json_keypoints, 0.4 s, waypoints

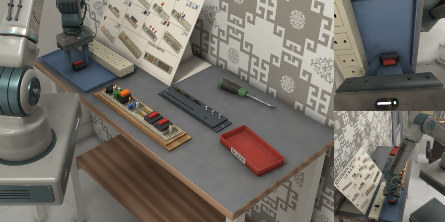R 110 525 23, 0 -1 -100, -75 -66 1, 54. Base. Camera 434 -976 951, -1 80 -60, 100 1 -1
{"arm": {"points": [110.3, 525.6, 143.2, 137.8, 549.2, 23.0, 82.4, 500.5, 23.4]}, "base": [0.0, 0.0, 0.000]}

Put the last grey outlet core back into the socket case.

{"arm": {"points": [110.3, 526.1, 142.3, 131.4, 544.2, 22.2, 88.9, 506.7, 22.4]}}
